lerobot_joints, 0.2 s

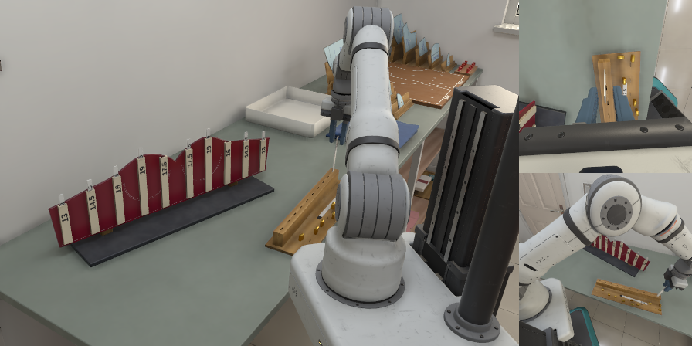R joints 109 50 73 0 57 -157, -157 -628 159, 0 -1 -100, -74 67 -1, 22. Torso joints 532. Base. Camera 461 682 768, -25 -85 -46, -97 26 4
{"j1.pos": 109.1, "j2.pos": 50.1, "j3.pos": 72.6, "j4.pos": 0.4, "j5.pos": 56.8, "j6.pos": -157.0, "grip.pos": 20, "t1.pos": 531.9, "forward.pos": 0.0, "left.pos": 0.0, "turn_left.pos": 0.0}

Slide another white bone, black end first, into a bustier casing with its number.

{"j1.pos": 109.1, "j2.pos": 50.1, "j3.pos": 72.4, "j4.pos": 0.4, "j5.pos": 57.0, "j6.pos": -157.0, "grip.pos": 0, "t1.pos": 531.9, "forward.pos": 0.1, "left.pos": 0.0, "turn_left.pos": 0.0}
